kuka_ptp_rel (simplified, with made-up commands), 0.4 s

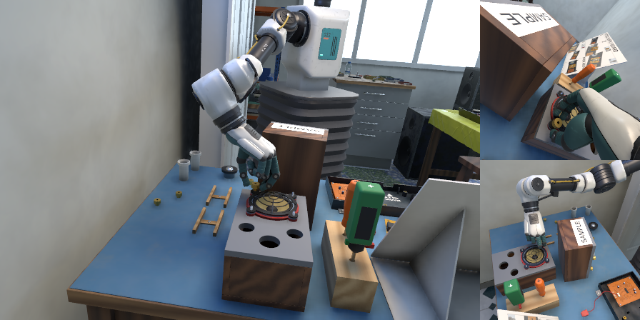R joints 40 44 59 69 -92 -68, 504 -503 142, 0 0 -100, 63 78 0, 24, tips 14 27 124, 24 66 125, 6 66 125, -10 40 66, -22 39 59. Torso joints 391. Base. Camera 1092 -833 456, -84 41 -36, 41 91 7

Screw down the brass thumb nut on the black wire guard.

PTP_REL {A1 -1.43, A2 0.44, A3 1.67, A4 0.37, A5 1.67, A6 2.85}
GRIP(13.1)
SET_thumb({thumb_x 0.9, thumb_y 6.2, thumb_z 0.0})
SET_index({index_x 0.0, index_y -5.2, index_z -0.1})
SET_middle({middle_x 0.0, middle_y -5.1, middle_z -0.3})
